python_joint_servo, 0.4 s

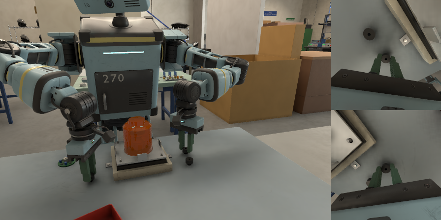R joints 115 28 -115 87 96 -67 -10, 532 -163 26, 0 1 -100, 92 -40 0, 25. L joints 95 38 -89 105 -103 85 12, 462 165 26, 0 0 -100, -82 -57 0, 24. Torso joints 459. Base. Camera 1128 -97 404, -91 26 -31, 28 96 -1
right.servo_j([2.007, 0.495, -2.015, 1.524, 1.680, -1.167, -0.174])
right.gripper.move(0.025)
left.servo_j([1.663, 0.672, -1.550, 1.835, -1.802, 1.486, 0.203])
left.gripper.move(0.024)
torso.move(0.459)
base.move(0.000, 0.000, 0.000)

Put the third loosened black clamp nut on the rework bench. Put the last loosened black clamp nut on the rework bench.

right.servo_j([2.003, 0.493, -2.014, 1.519, 1.678, -1.165, -0.175])
right.gripper.move(0.037)
left.servo_j([1.661, 0.670, -1.549, 1.828, -1.797, 1.487, 0.198])
left.gripper.move(0.037)
